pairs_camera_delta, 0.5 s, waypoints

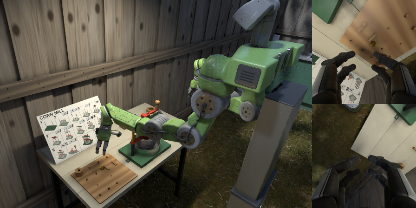R 272 -41 1523, -6 81 58, -99 -12 7, 19, tips 18 -18 146, 18 18 146, -18 18 146, -18 -18 146. L -308 257 1237, -24 86 45, 1 46 -89, 42, tips 19 29 147, 18 -29 146, -18 -28 146, -18 28 146. Base. Camera 932, 7 -89 -46

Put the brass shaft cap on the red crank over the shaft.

R: position x=+0 y=+0 z=+0 rotation rx=-0.1 ry=+0.0 rz=+0.0 grip=+1 thumb thumb_x=+0 thumb_y=+0 thumb_z=+0 index index_x=+0 index_y=+0 index_z=+0 middle middle_x=+0 middle_y=+0 middle_z=+0 ring ring_x=+0 ring_y=+0 ring_z=+0 | L: position x=-16 y=+70 z=-8 rotation rx=+0.1 ry=-3.4 rz=-1.6 grip=+1 thumb thumb_x=+0 thumb_y=-1 thumb_z=+0 index index_x=+0 index_y=+0 index_z=+0 middle middle_x=+0 middle_y=+0 middle_z=+0 | base forward=+0 left=+0 turn_left=+0.0
